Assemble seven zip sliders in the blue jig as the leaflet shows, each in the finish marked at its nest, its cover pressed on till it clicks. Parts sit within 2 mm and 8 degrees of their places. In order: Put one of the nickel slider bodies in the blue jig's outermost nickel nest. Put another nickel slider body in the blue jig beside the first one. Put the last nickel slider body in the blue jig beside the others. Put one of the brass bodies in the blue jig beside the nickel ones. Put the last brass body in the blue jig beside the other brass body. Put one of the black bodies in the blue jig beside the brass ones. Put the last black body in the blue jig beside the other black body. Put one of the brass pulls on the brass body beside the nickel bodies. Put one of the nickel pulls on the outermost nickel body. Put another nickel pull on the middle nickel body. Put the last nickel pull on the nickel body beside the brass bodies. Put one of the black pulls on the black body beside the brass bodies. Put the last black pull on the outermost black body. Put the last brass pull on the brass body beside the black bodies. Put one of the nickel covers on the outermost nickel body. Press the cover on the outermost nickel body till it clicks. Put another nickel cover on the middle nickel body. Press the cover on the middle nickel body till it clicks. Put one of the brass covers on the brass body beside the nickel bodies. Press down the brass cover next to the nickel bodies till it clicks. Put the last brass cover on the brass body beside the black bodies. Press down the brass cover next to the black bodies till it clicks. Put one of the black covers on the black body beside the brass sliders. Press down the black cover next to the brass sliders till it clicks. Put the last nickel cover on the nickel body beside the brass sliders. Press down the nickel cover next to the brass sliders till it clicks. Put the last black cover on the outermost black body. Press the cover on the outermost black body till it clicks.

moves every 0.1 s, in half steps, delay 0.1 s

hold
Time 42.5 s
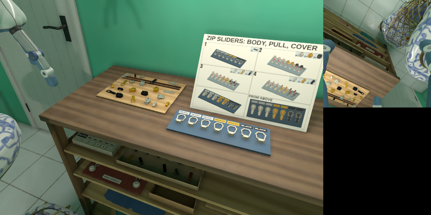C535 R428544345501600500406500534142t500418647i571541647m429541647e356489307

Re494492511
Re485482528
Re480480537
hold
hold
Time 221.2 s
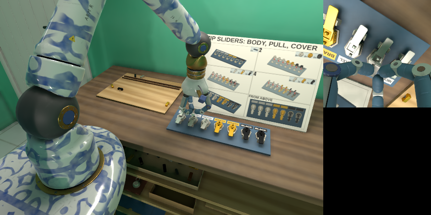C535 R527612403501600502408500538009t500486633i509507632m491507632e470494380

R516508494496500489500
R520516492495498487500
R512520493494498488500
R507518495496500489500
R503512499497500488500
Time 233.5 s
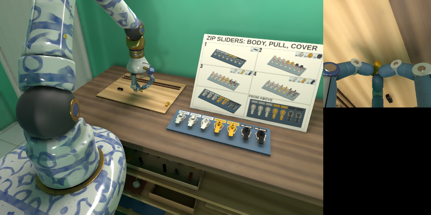C535 R480611442500600500401500487009t500485633i510506632m491506632e448495388

R586500441498516499500e537494489
R586500441498516499500e538496490
R587500440498518499500e540498490
R587498440498518499500e540500490
R586498441499516497500e540504490
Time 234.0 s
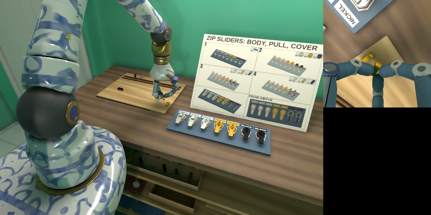C535 R504611425500600499400500504009t500485633i510507631m492506632e459495385

R585500443499516497500e542506491
R586500441498518499500e546510493
R588500442498518499500e546512493
R588500442501518498500e547514494
R586500441501518498500
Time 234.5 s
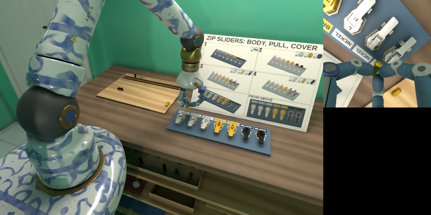C535 R529611409500600498402501520009t500485633i510507631m492506632e472498383

R580502445499516497500
R569504453499516497500
R553506463499514497500
R539506474499512497500
R520502485
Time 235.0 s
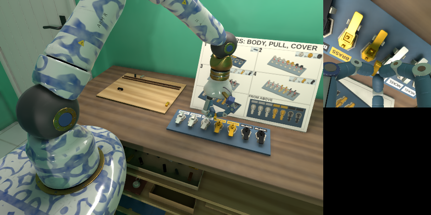C535 R547612397501600498406502533009t500485633i510507631m492506632e482501381

hold
hold
hold
R499508502499500497500
R497516501495498496500
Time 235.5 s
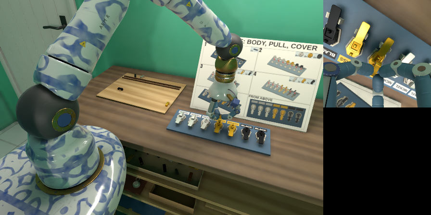C535 R549612395502600497407503536009t500485633i510507631m492506632e483502381

R497518501495498496500
R499516502
R500512500
R500508500
hold
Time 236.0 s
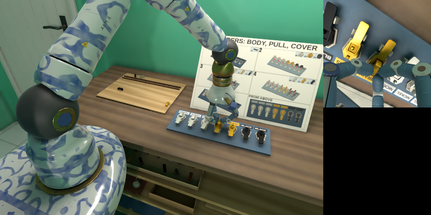C535 R549617395504600495407506535008t500485633i510507631m492506632e484504383

Rt500503499
R500500500t500501499i500499500m499499499
Rt500499500i503501501m496501501
Rt500498500i505502501m494502501
Rt500498500i505502501m494502501
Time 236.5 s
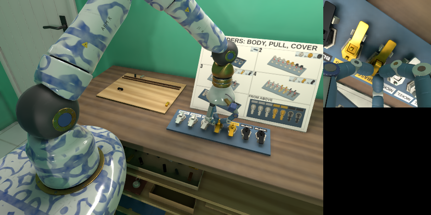C535 R549617395505600495407506535009t500485633i510507632m491507632e484504383

hold
hold
hold
hold
R500488500e491498505
R501480498t500503500i498499500m502499500
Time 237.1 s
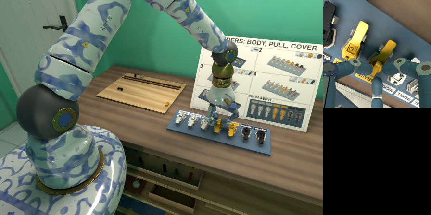C535 R549617395505600495407506535018t500483632i515509633m485509633e484504383

R508484493506502505500t500505500i496497500m504497500
R516494490512504508500t500505500
R513502491508504506500t500504500i496497500m504497500
R504504497t500504500i495498500m505498500
R500506500t500504500i495498500m505498500
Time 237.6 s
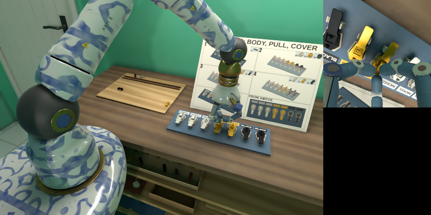C535 R551614394500600501407500538007t500489633i510505633m490505633e486504380

R500510500t500505500i495498500m505498500
R500516500t500505500i496497500m504497500
R500518500t500502498i496498497m504498497
R500520500t500503497i496497497m504498497
R500520500t500503498m504498498
